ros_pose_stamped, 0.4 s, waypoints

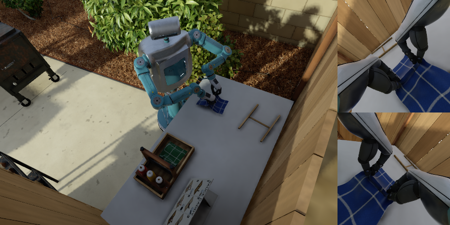R 471 76 65, -8 10 -99, 78 63 0, 0, tips 15 42 124, 25 51 126, 8 54 124. L 430 160 65, 3 -12 -99, -97 -24 0, 0, tips 16 -39 124, 21 -51 126, 5 -50 123. Base. Camera 1195 -572 1330, -55 22 -81, 55 82 -15
right_pose: {position: {x: 0.4709, y: 0.0761, z: 0.0646}, orientation: {x: -0.430, y: -0.901, z: -0.028, w: 0.056}}
right_gripper: {position: 0.0000}
right_thumb: {thumb_x: 0.0151, thumb_y: 0.0420, thumb_z: 0.1244}
right_index: {index_x: 0.0248, index_y: 0.0505, index_z: 0.1258}
right_middle: {middle_x: 0.0081, middle_y: 0.0540, middle_z: 0.1243}
left_pose: {position: {x: 0.4298, y: 0.1600, z: 0.0649}, orientation: {x: 0.786, y: -0.615, z: 0.048, w: 0.037}}
left_gripper: {position: 0.0000}
left_thumb: {thumb_x: 0.0158, thumb_y: -0.0386, thumb_z: 0.1242}
left_index: {index_x: 0.0213, index_y: -0.0510, index_z: 0.1258}
left_middle: {middle_x: 0.0051, middle_y: -0.0503, middle_z: 0.1227}
base: {forward: 0.0000, left: 0.0000, turn_left: 0.000}

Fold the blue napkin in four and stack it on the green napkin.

right_pose: {position: {x: 0.4700, y: 0.0750, z: 0.0817}, orientation: {x: -0.442, y: -0.895, z: -0.028, w: 0.055}}
right_gripper: {position: 0.0004}
right_thumb: {thumb_x: 0.0196, thumb_y: 0.0745, thumb_z: 0.1078}
right_index: {index_x: 0.0180, index_y: 0.0315, index_z: 0.1168}
right_middle: {middle_x: 0.0054, middle_y: 0.0414, middle_z: 0.1179}
left_pose: {position: {x: 0.4305, y: 0.1612, z: 0.0821}, orientation: {x: 0.778, y: -0.625, z: 0.047, w: 0.037}}
left_thumb: {thumb_x: 0.0193, thumb_y: -0.0702, thumb_z: 0.1086}
left_index: {index_x: 0.0184, index_y: -0.0266, index_z: 0.1141}
left_middle: {middle_x: 0.0051, middle_y: -0.0456, middle_z: 0.1201}
